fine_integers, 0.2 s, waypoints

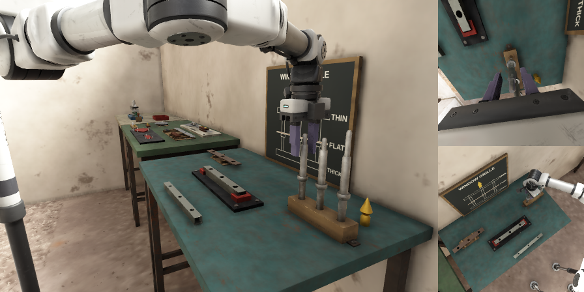R 781 -143 164, 1 -1 -100, 100 -1 1, 40. Base. Camera 340 -611 323, 41 88 -23, 90 -43 -2
78083,-14346,16357,22284,22022,-2,3971,0,0,0

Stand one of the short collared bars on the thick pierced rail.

78110,-14377,16302,22274,22018,-6,0,-3,-6,1
